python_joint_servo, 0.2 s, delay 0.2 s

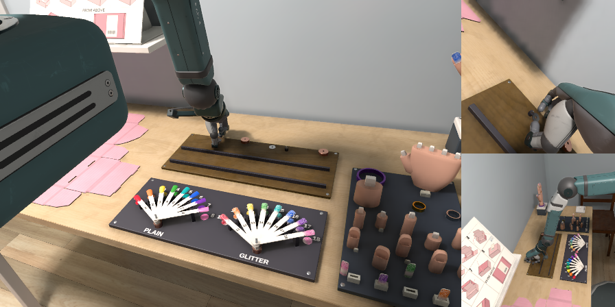R joints -6 84 81 -24 0, 639 72 803, 2 0 -100, 100 10 2, 12, tips 17 27 106, 18 66 108, 6 43 74. Torso joints 863. Base. Camera -45 -256 1273, 76 33 -56, 34 -93 -9
arm.servo_j([-0.098, 1.472, 1.420, -0.422, 0.003])
arm.gripper.move(0.012)
arm.move_thumb(0.017, 0.027, 0.106)
arm.move_index(0.018, 0.066, 0.108)
arm.move_middle(0.006, 0.043, 0.074)
torso.move(0.863)
base.move(0.000, 0.000, 0.000)

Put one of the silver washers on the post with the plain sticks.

arm.servo_j([-0.099, 1.472, 1.422, -0.423, 0.003])
arm.gripper.move(0.005)
arm.move_thumb(0.018, 0.032, 0.106)
arm.move_index(0.018, 0.061, 0.108)
